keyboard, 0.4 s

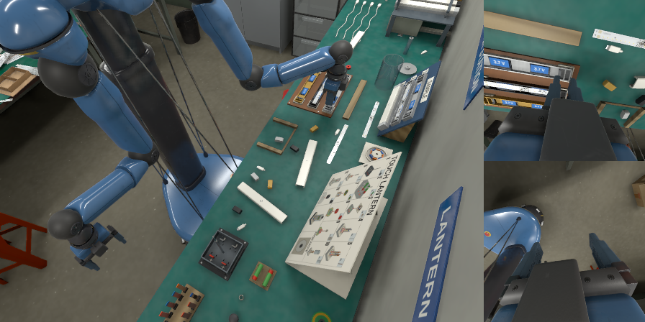R -524 840 239, -2 100 -5, -61 -5 -79, 94. L 258 843 818, 0 100 1, -50 1 -86, 18. Base. Camera 908, -10 83 55, 99 12 0

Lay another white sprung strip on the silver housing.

L> d5 f1 s100
